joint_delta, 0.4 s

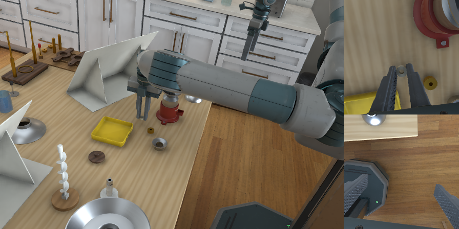R joints -19 126 19 131 115 -66 48, 419 -369 258, 0 0 -100, 0 -100 0, 128. L joints 95 16 -116 76 -79 67 -22, 690 90 38, -1 0 -100, -98 -21 1, 19. Torso joints 653. Base. Camera 218 970 791, 29 -76 -59, -88 -45 14

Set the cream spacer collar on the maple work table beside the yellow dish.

L480497495491485483501481 B500500500
